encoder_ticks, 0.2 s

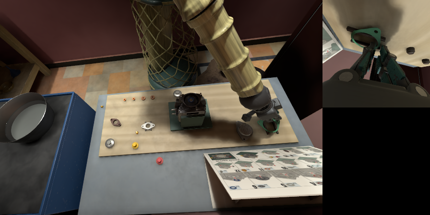R joints 109 38 20 81 23 -19 -99, 902 -369 45, 45 45 -77, -70 71 0, 14. Torso joints 743. Camera 785 -843 670, -39 29 -87, 74 67 -10
3291,2482,2281,2970,2314,1836,919,14,743

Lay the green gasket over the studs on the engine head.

3291,2484,2283,2971,2313,1840,917,14,743
